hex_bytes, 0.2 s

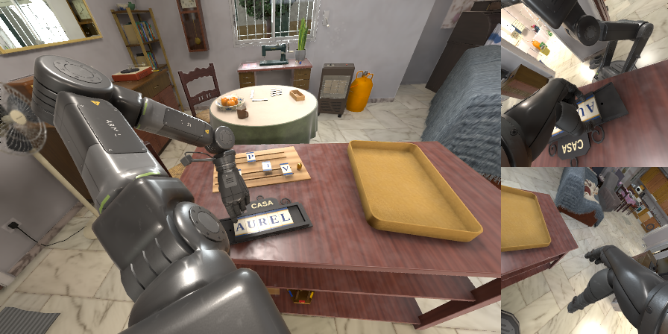R 424 152 26, 0 100 0, 88 0 47, 96, tips 15 -12 123, 21 106 124, 4 106 125, -13 107 122, -28 104 102. L -90 467 348, 2 100 -1, -30 1 95, 28, tips 15 -17 124, 15 -77 125, 7 -44 74, -10 -40 66, -21 -39 60. Base. Head 62 38. Camera 1339, -5 64 77, 100 8 0

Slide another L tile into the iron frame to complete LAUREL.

8067FF7FF80080080000080080080080080080080080080080080080080080080064D9C27CC8097CE52BB42800800800800800800800800800800800800800800800800800800800800
